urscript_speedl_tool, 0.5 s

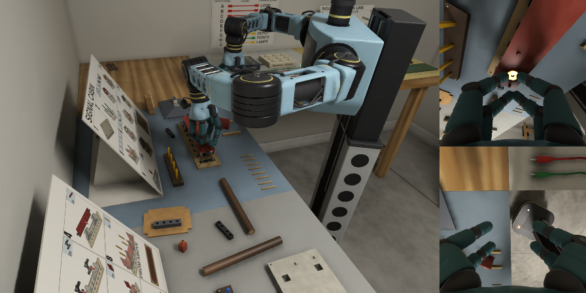R 70 488 1137, 0 100 0, 94 0 34, 57, tips 19 -37 119, 19 36 119, -19 36 119, -19 -36 119. L -13 520 762, 18 97 -16, 66 0 75, 10, tips 19 13 129, 19 -14 130, -19 -4 130, -19 6 130. Base. Camera 588, 3 58 82, 100 -4 0

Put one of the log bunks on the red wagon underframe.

speedl(in_tool([0.000, 0.000, 0.000, 0.00, 0.00, 0.00]), a=5) # right
rq_move(126) # right
set_thumb([0.000, 0.000, 0.000]) # right
set_index([0.000, 0.000, 0.000]) # right
set_middle([0.000, 0.000, 0.000]) # right
set_ring([0.000, 0.000, 0.000]) # right
speedl(in_tool([0.002, -0.014, -0.001, 0.21, 0.00, 0.87]), a=5) # left
rq_move(255) # left
set_thumb([0.000, 0.021, 0.010]) # left
set_index([0.002, -0.028, 0.016]) # left
set_middle([0.000, -0.028, 0.020]) # left
set_ring([0.000, 0.026, 0.018]) # left
set_base([0.000, 0.000, 0.000])
